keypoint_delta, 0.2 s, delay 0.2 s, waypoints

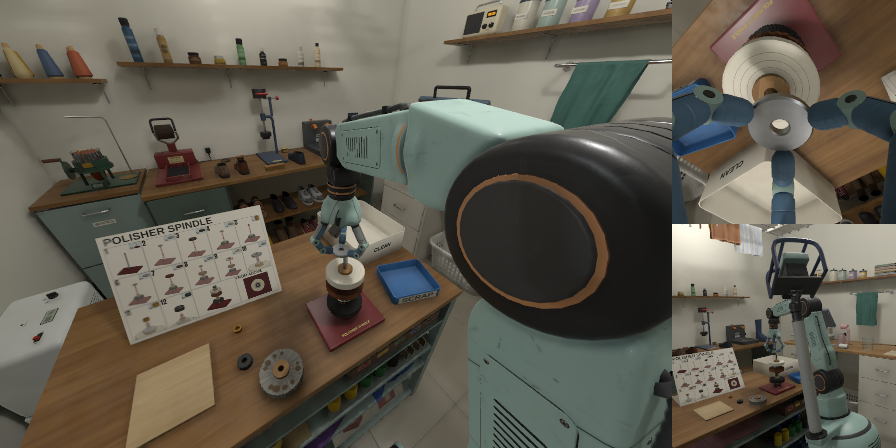R 11 353 430, -1 100 -1, -78 0 62, 41, tips 0 -31 133, 23 13 132, -24 13 133. Base. Camera 613, 0 54 84, 100 0 0

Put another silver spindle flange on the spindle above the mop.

R511506504492499509513500492t500507497i493496496m508495496 B500500500
